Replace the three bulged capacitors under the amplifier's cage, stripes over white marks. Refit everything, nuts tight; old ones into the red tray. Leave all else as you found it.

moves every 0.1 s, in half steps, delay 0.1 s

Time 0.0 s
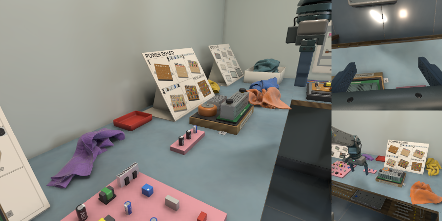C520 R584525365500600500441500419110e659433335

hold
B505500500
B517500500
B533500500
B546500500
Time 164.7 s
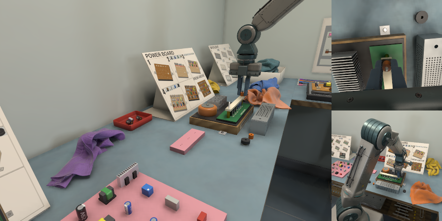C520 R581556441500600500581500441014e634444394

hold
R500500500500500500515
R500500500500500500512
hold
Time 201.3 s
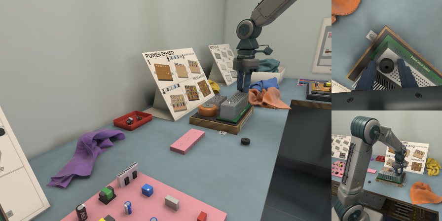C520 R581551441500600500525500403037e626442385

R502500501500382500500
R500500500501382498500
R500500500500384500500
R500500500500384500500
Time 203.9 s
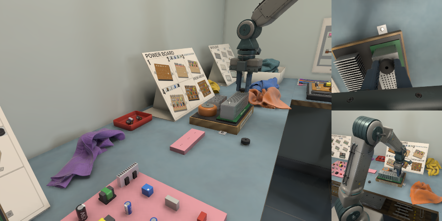C520 R581551441500600500563500422025e628442386

R500500500499618502500
R500500500499618502500
R500500500500618500500
R500500500498618499500
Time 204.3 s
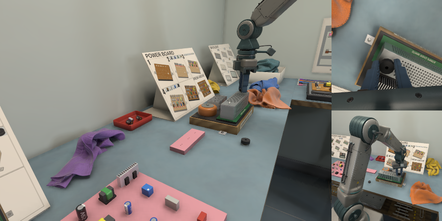C520 R581551441500600500481500402025e625441384

R500500500497616501500
R500500500499616502500
R500500500500618500500
R500500500500618500500
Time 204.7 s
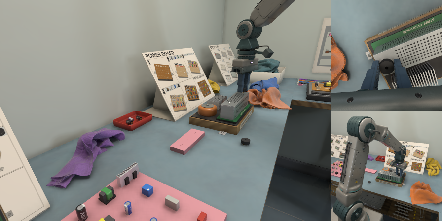C520 R581551441500600500413500451025e621441381

R500500500499618502500
R500500500499618502500
R500500500500618500500
R500500500500618500500
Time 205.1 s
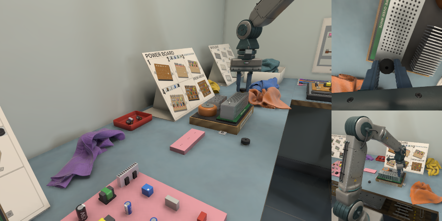C520 R581551441500600500406500535025e617442378

R500500500500616500500
R500500500500616500500
R500500500500618500500
R500500500500618500500
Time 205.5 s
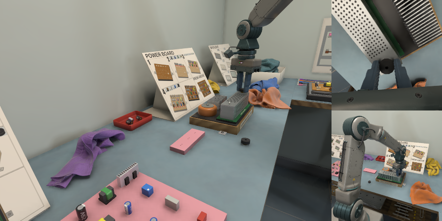C520 R581551441500600500466500594025e612443375

R500500500500618500500
R500500500500618500500
R500500500500618500500
R500500500500616500500
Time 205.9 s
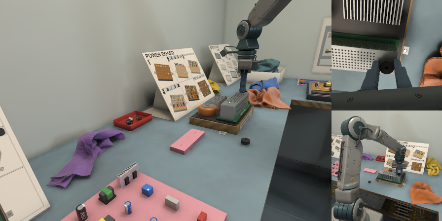C520 R581551441500600500551500586025e607444372

R500500500500582500500
R500500500500536500500
hold
hold
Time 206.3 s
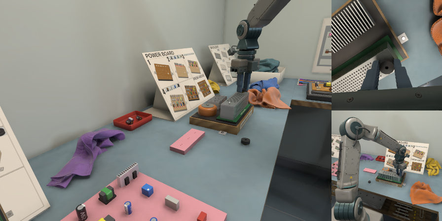C520 R581551441500600500590500543025e603446370

R500500500500498500515
R500500500500500500512
R500500500500500500500
hold
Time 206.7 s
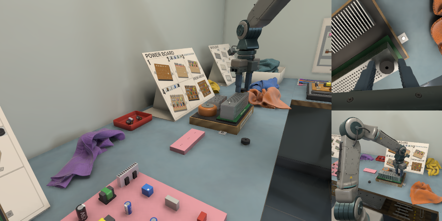C520 R581551441500600500590500543037e603446370

R500500500500484500500
R500500500500442500500
R502500501500402500500
R501500498500386500500
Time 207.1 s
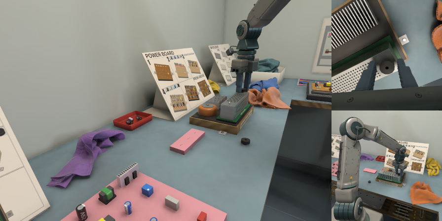C520 R581551441500600500581500559037e604445370

R500500500500384500500
R500500500500382500500
R500500500500382500500
R500500500500382500500
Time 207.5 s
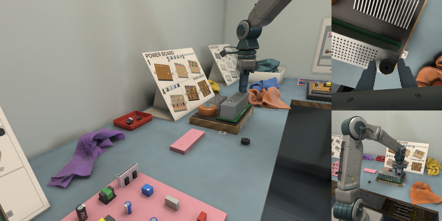C520 R581551441500600500508500600037e610443374

R500498500499384502500
R500500500500384500500
R500500500500382500500
R500500500500382500500
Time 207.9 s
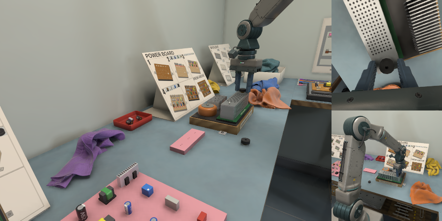C520 R581551441500600500429500571037e615442377

R500500500500382500500
R500500500500382500500
R500500500500384500500
R500500500500384500500
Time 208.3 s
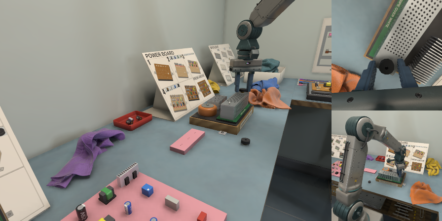C520 R581551441500600500400500491037e619442380

R500500500500382500500
R500500500500382500500
R500500500500384500500
R500500500500384500500
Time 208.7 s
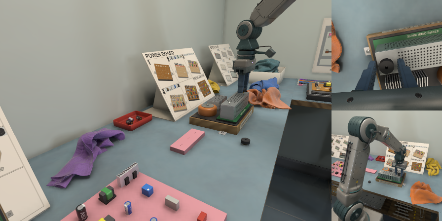C520 R581551441500600500443500418037e622442383

R500500500500382500500
R500500500502382501500
R500500500502382501500
R500500500500382500500
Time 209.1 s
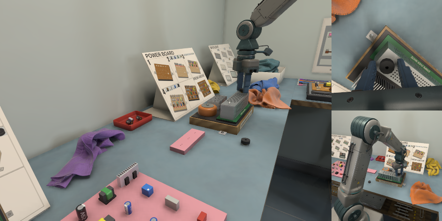C520 R581551441500600500526500403037e626442385

R500500500501384498500
R500500500502384501500
R501500498502382501500
R502500501500382500500
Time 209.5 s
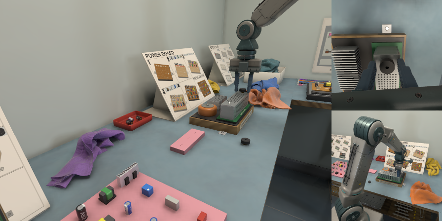C520 R581551441500600500590500457037e630442388

R500500500500382500500
R500500500500382500500
R500500500500398500500
R499500502500442500500
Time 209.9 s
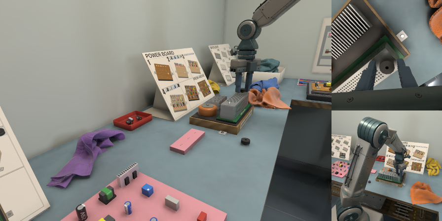C520 R581551441500600500591500542037e634443392

R500500500500480500500
hold
hold
R500500500500502500479
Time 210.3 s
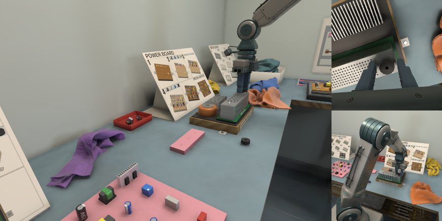C520 R581551441500600500576500564037e635443393

hold
hold
hold
R500500500500514500500
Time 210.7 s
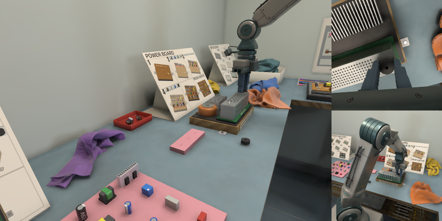C520 R581551441500600500577500564024e635443393

R500500500500556500500
R500500500500594500500
R500500500500610500500
R500500500500612500500
